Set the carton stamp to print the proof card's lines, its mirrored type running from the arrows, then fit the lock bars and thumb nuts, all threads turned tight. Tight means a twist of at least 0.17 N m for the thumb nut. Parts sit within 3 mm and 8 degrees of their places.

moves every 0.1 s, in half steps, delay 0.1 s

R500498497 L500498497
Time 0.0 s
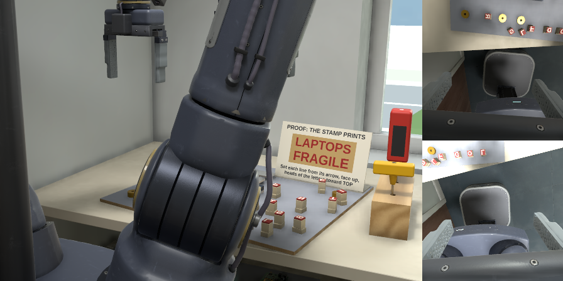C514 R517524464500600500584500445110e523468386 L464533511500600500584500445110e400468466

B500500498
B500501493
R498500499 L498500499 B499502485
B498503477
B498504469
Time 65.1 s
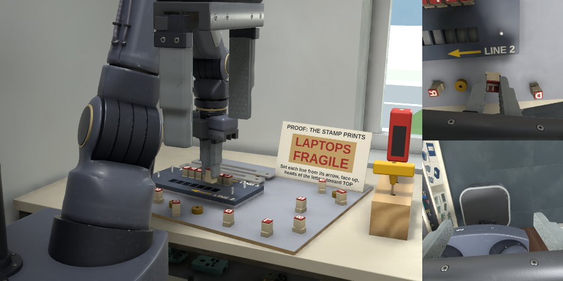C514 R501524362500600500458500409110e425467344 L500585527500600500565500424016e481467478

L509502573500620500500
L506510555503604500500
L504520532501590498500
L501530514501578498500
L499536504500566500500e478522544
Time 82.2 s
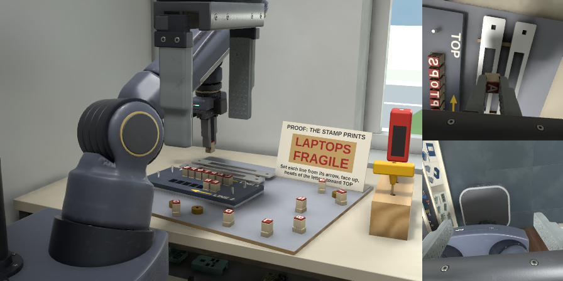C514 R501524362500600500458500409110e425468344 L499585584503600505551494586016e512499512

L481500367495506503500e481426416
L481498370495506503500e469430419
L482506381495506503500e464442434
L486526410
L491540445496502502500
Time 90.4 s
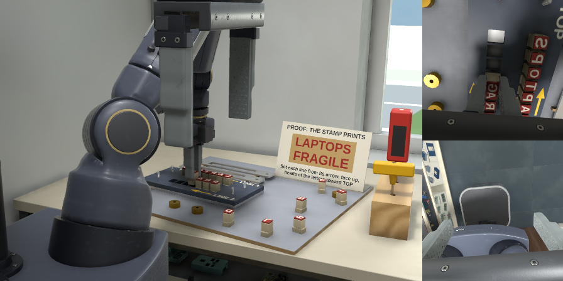C514 R501524362500600500458500409110e425468344 L490594550500600500556500583016e502480495

L498506499
L498508499
L498510499
L498510499
L497510500
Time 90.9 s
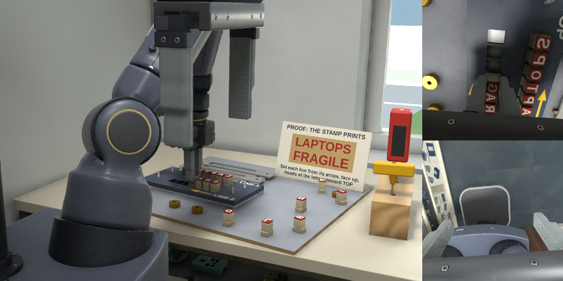C514 R501524362500600500458500409110e425468344 L490596550500600500556500583016e503481496

L497508500
hold
hold
L498500499500500500511
hold
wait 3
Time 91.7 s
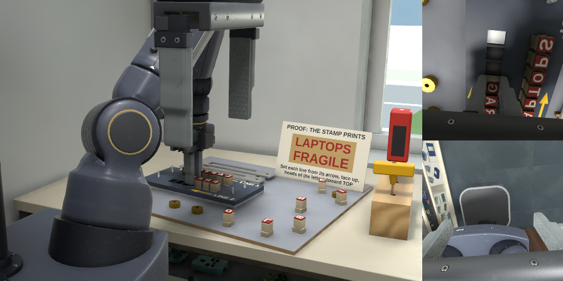C514 R501524362500600500458500409110e425468344 L490597550500600500556500583016e504482497

hold
hold
L497492500
L498480499
L511464491500510500500
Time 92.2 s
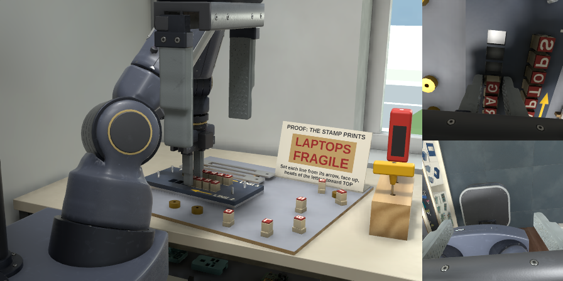C514 R501524362500600500458500409110e425468344 L490597550500600500556500583027e504482497

L530450480500526500500
L559456464500548500500
L586472450500572500500
L609488448500588500500
L614496460500590500500
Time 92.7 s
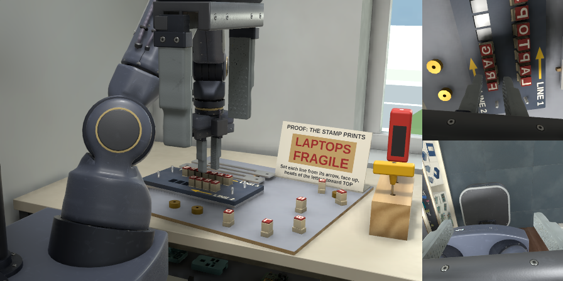C514 R501524362500600500458500409110e425468344 L502588543500600500580500560027e495474488

L620500472500590500500
L622502482498588499500
L625504485498588499500
L624506489498588499500
L624506489500588500500
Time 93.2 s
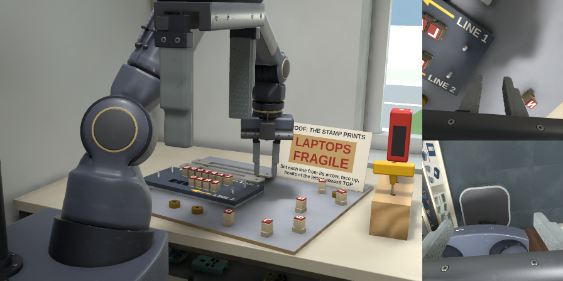C514 R501524362500600500458500409110e425468344 L533588536500600500599500483027e503477486

L624506489501590498500
L614504489500582497500
L601504491498572499500
L576502493500556500500
L549502494501536498500
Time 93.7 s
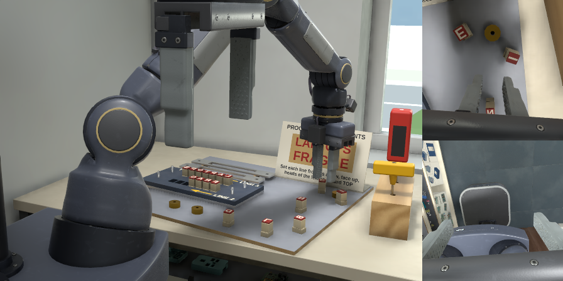C514 R501524362500600500458500409110e425468344 L564590533499600500560500420027e517488488

L523498498501518498500
L506498500
hold
hold
hold
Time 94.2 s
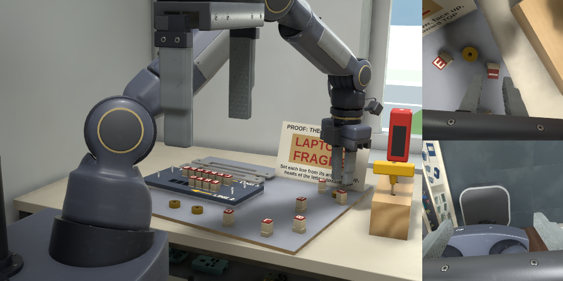C514 R501524362500600500458500409110e425468344 L571590532499600500545500411027e521491489

L498506499
L497516497
L497528497
L497534497
L498532499
L497522500500502497480
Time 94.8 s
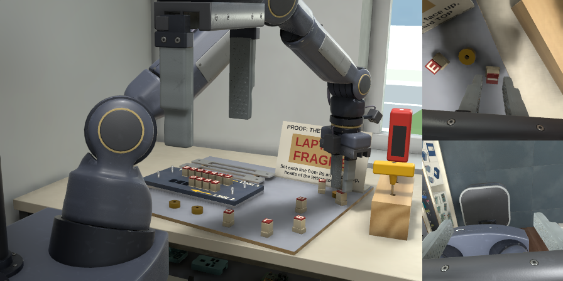C514 R501524362500600500458500409110e425468344 L571596532499600500546500411027e522493489

L497512500
L498504499500500500500
hold
hold
hold
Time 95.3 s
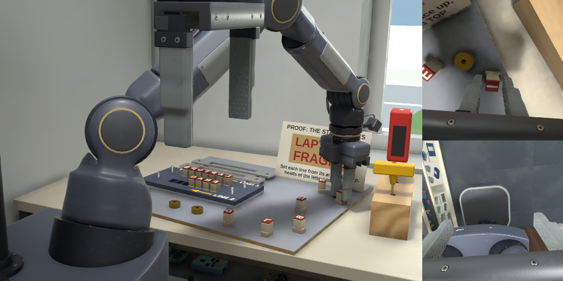C514 R501524362500600500458500409110e425468344 L572600532500600500545500411027e524495490

hold
hold
hold
hold
hold
L496486499
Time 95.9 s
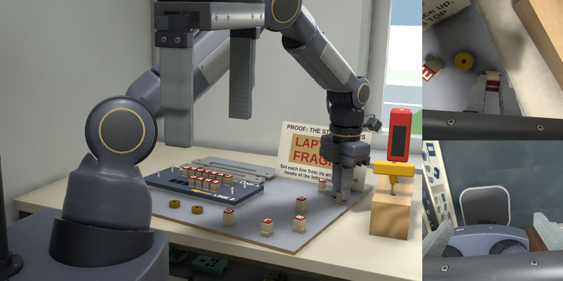C514 R501524362500600500458500409110e425468344 L572600532500600500545500411016e524495490

L496470499
L496442499
L487426503500504500500
L448436512500516500500
L410458521500530500500
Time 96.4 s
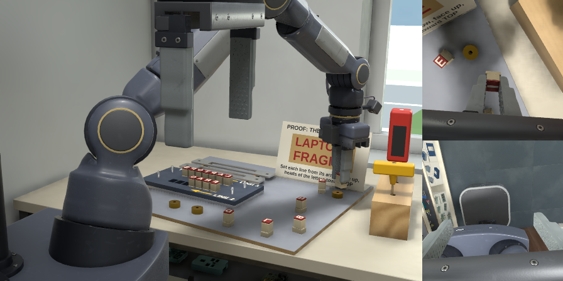C514 R501524362500600500458500409110e425468344 L570588533500600500543500410016e519490489

L384480526500538500500
L378490528500542500500
L375494528500542500500
L372494528500544500500
L373494527499544502500
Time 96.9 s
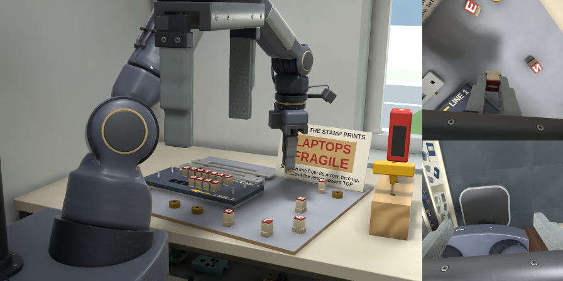C514 R501524362500600500458500409110e425468344 L540584540501600500509500400016e501478492

L372494528500544503500
L375496528502542501500
L375496528500542500500
L375494528500542500500
L379496526500542500500
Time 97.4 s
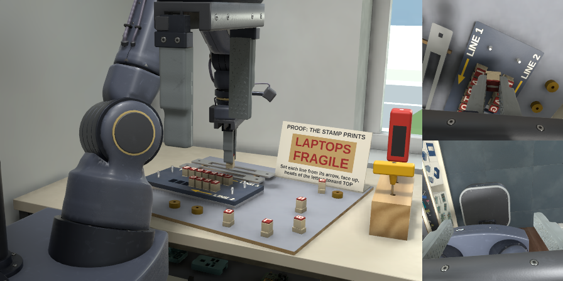C514 R501524362500600500458500409110e425468344 L508583547501600500471500404016e486473493

L389500524502540501500
L405510520502536501500
L443532512502524501500
L475552505500512500500
L497550500
